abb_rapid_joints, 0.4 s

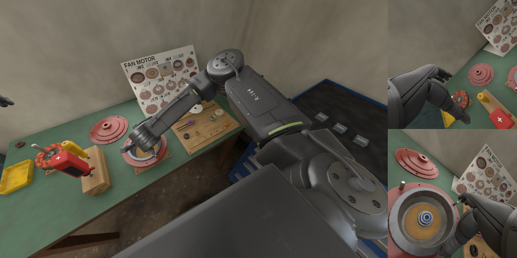R joints 94 16 -116 113 45 -81 118, 475 -5 81, 5 -1 -100, 99 -15 5, 81, tips 13 -31 89, 17 110 90, 3 111 91, -10 111 88, -26 104 71. L joints 147 61 -128 114 91 -67 49, 502 271 351, 0 0 -100, -100 0 0, 81, tips 13 10 103, 18 -89 104, 3 -90 105, -11 -90 102, -24 -88 86. Torso joints 716. Base. Camera 120 -32 569, 53 -28 -80, -46 -89 0
T_ROB_R: MoveAbsJ [94.2,15.8,-116.0,112.9,45.3,-80.8,117.7], vmax, fine, tool0;
T_ROB_R: g_MoveTo 80.6;
T_ROB_R: Set_thumb [13.1,-30.9,89.1];
T_ROB_R: Set_index [17.5,110.2,89.8];
T_ROB_R: Set_middle [3.2,110.6,91.0];
T_ROB_R: Set_ring [-10.2,110.9,88.1];
T_ROB_R: Set_little [-25.6,104.5,70.8];
T_ROB_L: MoveAbsJ [146.9,60.9,-128.2,113.6,90.7,-67.5,49.4], vmax, fine, tool0;
T_ROB_L: g_MoveTo 80.6;
T_ROB_L: Set_thumb [12.7,10.3,103.3];
T_ROB_L: Set_index [17.7,-89.1,104.2];
T_ROB_L: Set_middle [3.3,-89.6,105.2];
T_ROB_L: Set_ring [-10.5,-90.1,102.1];
T_ROB_L: Set_little [-23.7,-87.9,85.7];
Set_torso [715.6];
Set_base [0.0,0.0,0.0];

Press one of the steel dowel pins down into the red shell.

T_ROB_R: MoveAbsJ [97.1,10.2,-120.8,108.0,50.9,-81.0,127.5], vmax, fine, tool0;
T_ROB_R: Set_thumb [13.0,-31.1,89.0];
T_ROB_R: Set_index [17.6,109.6,89.8];
T_ROB_R: Set_middle [3.3,110.8,90.9];
T_ROB_R: Set_ring [-10.1,111.1,88.0];
T_ROB_R: Set_little [-25.9,105.9,69.8];
T_ROB_L: MoveAbsJ [146.9,60.9,-128.2,113.7,90.7,-67.4,49.5], vmax, fine, tool0;
Set_base [-0.1,0.1,0.0];
